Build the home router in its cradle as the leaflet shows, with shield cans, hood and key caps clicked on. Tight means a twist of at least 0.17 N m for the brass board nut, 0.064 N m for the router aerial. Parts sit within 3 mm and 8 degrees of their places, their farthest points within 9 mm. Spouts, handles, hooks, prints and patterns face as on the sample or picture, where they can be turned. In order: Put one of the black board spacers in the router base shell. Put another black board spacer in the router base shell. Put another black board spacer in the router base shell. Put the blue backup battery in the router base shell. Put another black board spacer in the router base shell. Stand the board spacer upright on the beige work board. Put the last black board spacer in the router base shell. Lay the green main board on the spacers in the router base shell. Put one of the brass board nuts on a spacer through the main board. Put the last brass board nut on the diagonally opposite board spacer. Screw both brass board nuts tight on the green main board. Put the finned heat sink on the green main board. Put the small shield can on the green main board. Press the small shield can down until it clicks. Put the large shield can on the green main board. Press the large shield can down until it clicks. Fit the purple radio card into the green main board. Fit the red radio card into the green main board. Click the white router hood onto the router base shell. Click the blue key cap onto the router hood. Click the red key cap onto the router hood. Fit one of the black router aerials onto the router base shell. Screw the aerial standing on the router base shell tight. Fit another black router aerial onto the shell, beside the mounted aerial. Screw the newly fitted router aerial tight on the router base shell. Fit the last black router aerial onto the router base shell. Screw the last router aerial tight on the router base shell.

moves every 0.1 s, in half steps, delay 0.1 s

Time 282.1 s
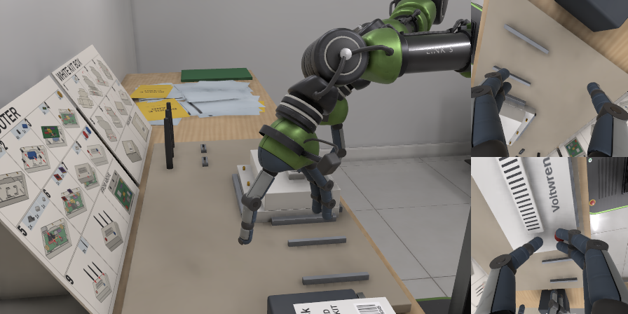C523 R533585438489599501599511494020t500481645i512518646m488518646e602516508 L516585389500600500415500447122t500570645i512431646m488431646e616516410

R501522503
R499526502
R497530501i500502502m500503502
R496530503
R496530503i500504503m500504503
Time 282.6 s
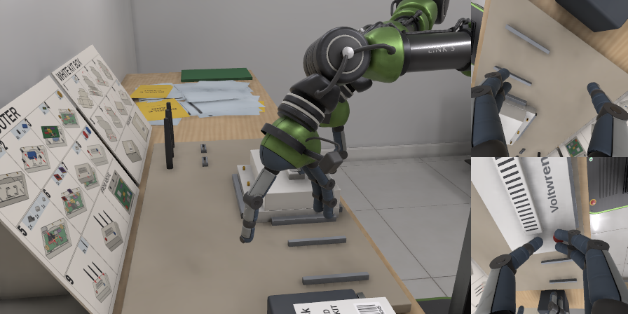C523 R534586438489599500599511494017t500481645i512516644m488515644e601516508 L517585389500600500415500447122t500570645i512431646m488431646e616516410

Ri500505504m500505504
R495524502i500505505m500506505
R496514503i500506506m500507505
R496504503i500507506m500508505
R496492503m500508504
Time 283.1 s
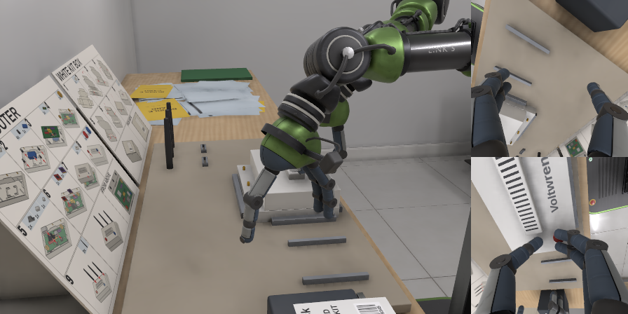C523 R533585438489599500599511494018t500481645i512516646m488516646e601516508 L517585389500600500415500447122t500570645i512431646m488431646e616517410

R499488502i500507503m500508503
Ri500506502
R504494502
Ri500498498m500497498
Ri500496498m500495498
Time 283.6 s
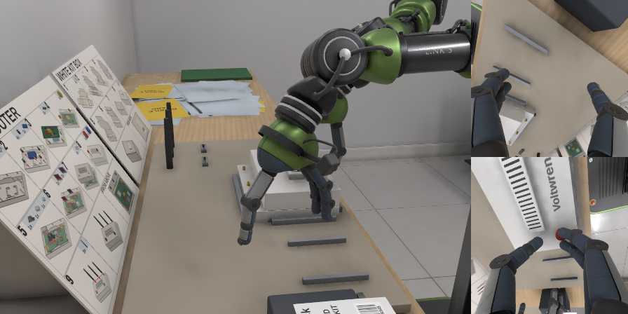C523 R533584438488599500599512493024t500481645i512522649m488523649e602516509 L516585389500600500415500447122t500570645i512431646m488431646e616517410

Ri500496498
R496492505t500499501m500498499
R486476511i500499499
R466468526501498498500
R436470547
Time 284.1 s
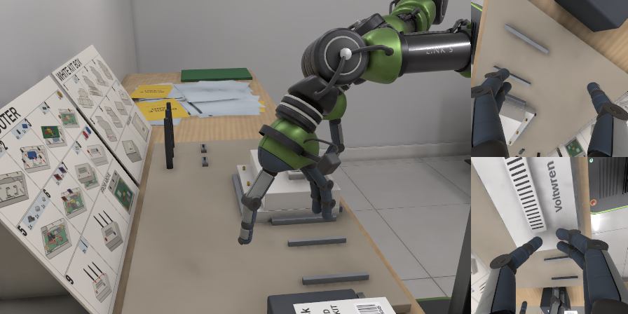C523 R531581439488599500599512494021t500480646i512518647m488519647e602516510 L516585389500600500415500447122t500570645i512431646m488431646e616517410

R408478567500496496500
R390480578501496494500
R383482583501496494500
R381482583501496494500
R382484585500496496500
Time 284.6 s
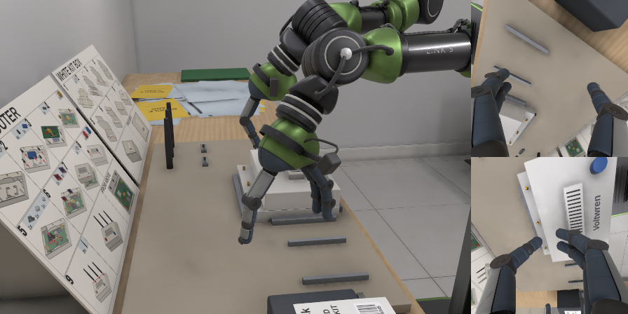C523 R508577455494600501600506497021t500480646i512518647m488519647e595515509 L516585389500600500415500447122t500570645i512431646m488431646e616517410

R383480583500496496500
R384482584500496496500
R383482583500496496500
R382482585500496496500
R382482585500496496500
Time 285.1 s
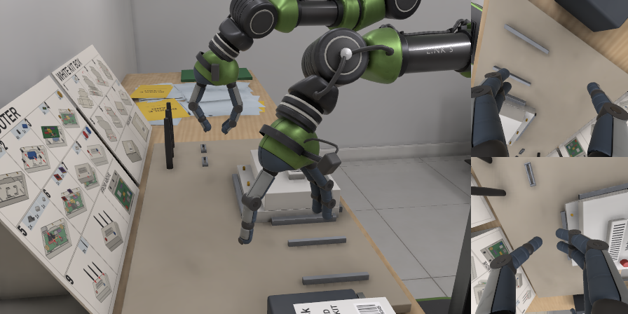C523 R482573473498600500600502500021t500480646i512518647m488519647e580511507 L516585389500600500415500447122t500570645i512431646m488431646e616517410

R385482583500496496500
R389482580500496496500
R405488570500498496500
R426498553
R455504534501500498500
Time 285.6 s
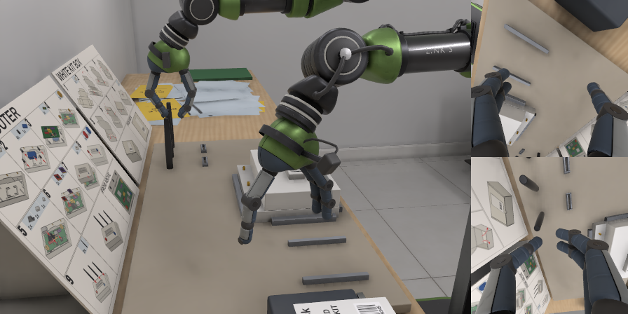C523 R459571488502600500600498502021t500480646i512518647m488519647e559502509 L516585389500600500415500447122t500570645i512431646m488431646e616517410

R479504516
hold
hold
hold
hold
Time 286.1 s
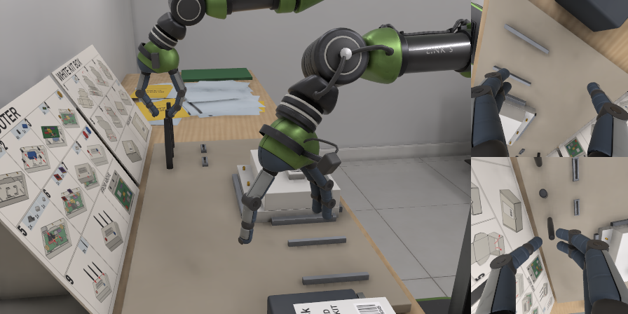C523 R456572490502600500600498502021t500480646i512518647m488519647e556499509 L516585389500600500415500447122t500570645i512431646m488431646e616517410

hold
R503514499
R503530499500498500500
R503554499
R503568499
R502572501
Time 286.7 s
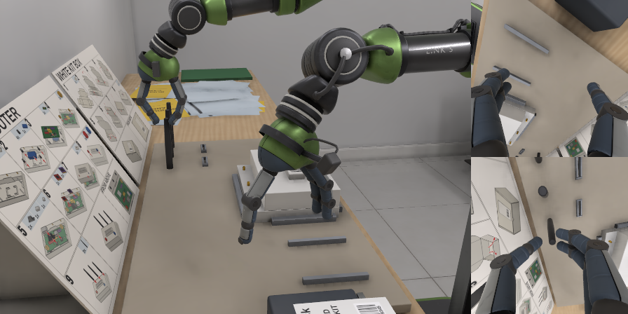C523 R456580490503600500600497503021t500480646i512518647m488519647e553497508 L516585389500600500415500447122t500570645i512431646m488431646e616517410

R502562501
R502546501
R504530502
R504516500
hold
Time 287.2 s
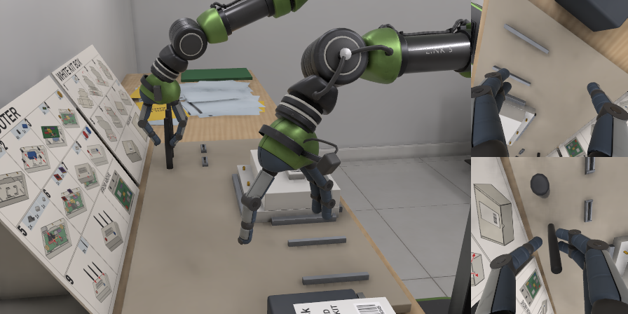C523 R456590490503600500600497503021t500480646i512518647m488519647e547492507 L516585389500600500415500447122t500570645i512431646m488431646e616517410

hold
R502496501
hold
hold
hold
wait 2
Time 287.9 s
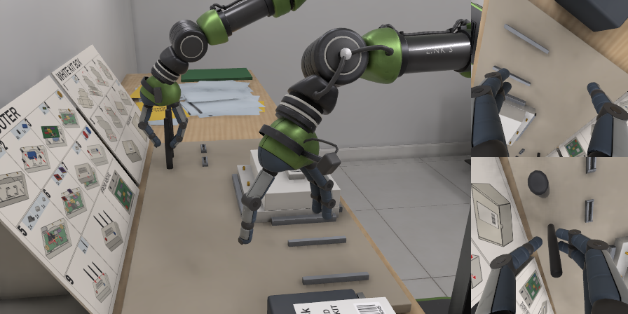C523 R456590490503600500600497503021t500480646i512518647m488519647e546492507 L516585389500600500415500447122t500570645i512431646m488431646e616517410

R506496501
hold
hold
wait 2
Rt500505500i500496500m500495500
Rt500506500i500495500m500494500
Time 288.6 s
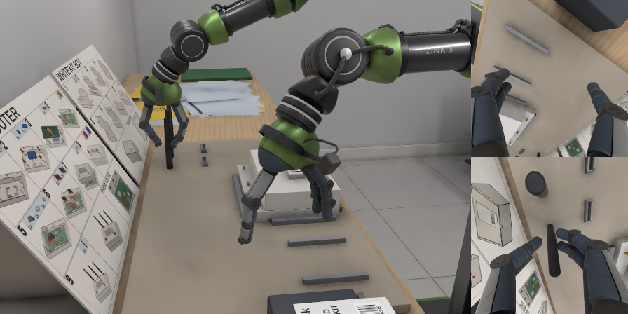C523 R456590490503600500600497503019t500481646i512518647m488518647e547492507 L516585389500600500415500447122t500570645i512431646m488431646e616517410

Rt500506500i500495500
Rt500506500i500495500m500494500
Rt500506500i500495500m500494500
Rt500501500i500495500m500494500
Rt500504498i500498499m500497498
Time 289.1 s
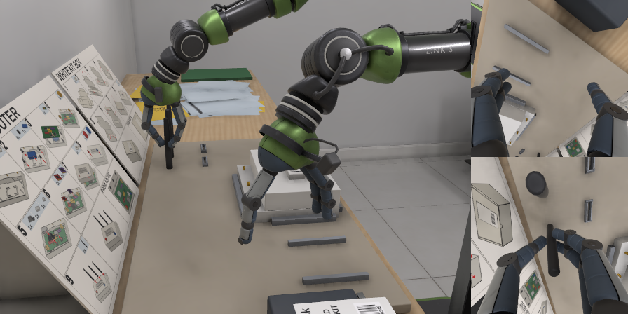C523 R456590490503600500600497503007t500488647i512512647m488512648e547492507 L516585389500600500415500447122t500570645i512431646m488431646e616517410

Rt500509496i500495498m500494497
Rt500515493i500492496m500491495
Ri500491496m500490496
R502496501t500513494i500490496m500489496
R502486501
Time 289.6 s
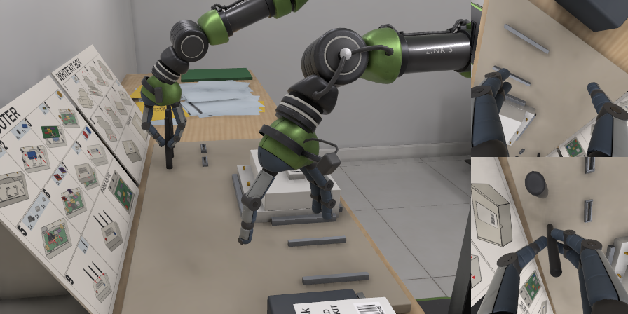C523 R456590490503600500600497503004t500489645i512511646m488510647e547492507 L516585389500600500415500447122t500570645i512431646m488431646e616517410

R505476498
R520464481500496500500i500490496
R540460457500490500500
R566462427500484500500
R583466405500480500500
